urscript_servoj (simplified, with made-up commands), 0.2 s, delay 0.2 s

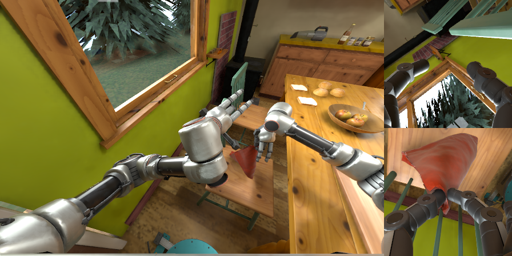R joints 49 54 -57 111 69 -94 -131, 557 -351 748, 2 4 -100, -100 0 -2, 0, tips 0 -11 145, 23 78 145, 0 6 147, -23 78 145. L joints 49 -3 -71 128 -5 -104 20, 499 -110 1011, 82 -40 -42, -7 65 -75, 44, tips 0 32 145, 23 -101 131, 0 -30 146, -23 -101 131. Torso joints 582. Base. Head 0 45. Camera 132 0 1315, 71 0 -71, 0 -100 0
right: servoj([0.8633, 0.9391, -0.9933, 1.9293, 1.2022, -1.6414, -2.2923])
right: rq_move(255)
right: set_thumb([0.000, -0.011, 0.145])
right: set_index([0.023, 0.078, 0.145])
right: set_middle([0.000, 0.006, 0.147])
right: set_ring([-0.023, 0.078, 0.145])
left: servoj([0.8632, -0.0479, -1.2361, 2.2346, -0.0848, -1.8149, 0.3508])
left: rq_move(165)
left: set_thumb([0.000, 0.032, 0.145])
left: set_index([0.023, -0.101, 0.131])
left: set_middle([0.000, -0.030, 0.146])
left: set_ring([-0.023, -0.101, 0.131])
set_torso([0.582])
set_base([0.000, 0.000, 0.0000])
set_head([0.0006, 0.7840])

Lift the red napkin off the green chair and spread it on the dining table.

right: servoj([0.8931, 1.0907, -0.7765, 2.0079, 1.5172, -1.5979, -2.1937])
right: set_thumb([0.000, 0.015, 0.129])
right: set_index([0.023, 0.079, 0.145])
right: set_middle([0.000, -0.034, 0.117])
right: set_ring([-0.023, 0.079, 0.145])
left: servoj([0.8634, -0.0485, -1.2363, 2.2339, -0.0848, -1.8158, 0.3510])
left: set_index([0.023, -0.104, 0.128])
left: set_ring([-0.023, -0.104, 0.128])
